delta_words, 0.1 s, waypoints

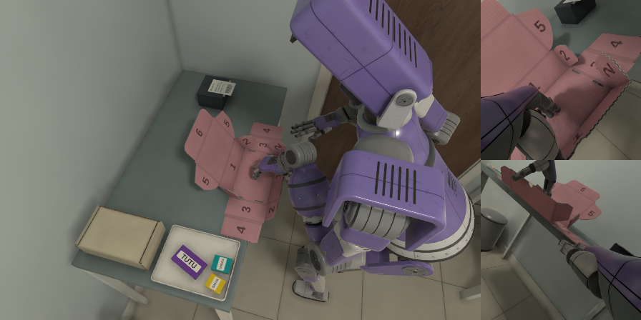R 300 993 780, -34 94 -6, -92 -34 -17, 30, tips 56 104 74, 26 143 97, 4 154 102, -18 145 98. L 113 901 536, 14 99 -8, 85 -17 -50, 96, tips 15 12 123, 21 -106 124, 4 -106 125, -13 -107 122. Base. Camera 1670, 0 83 56, 100 1 0

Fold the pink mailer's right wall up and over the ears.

R right 0 tipaway 0 close 1t500500500i500500500m500500500r500500500 L left 4 down 16 away 1 tipaway 0t499500500i500500500m500500500r500500500 B500500500
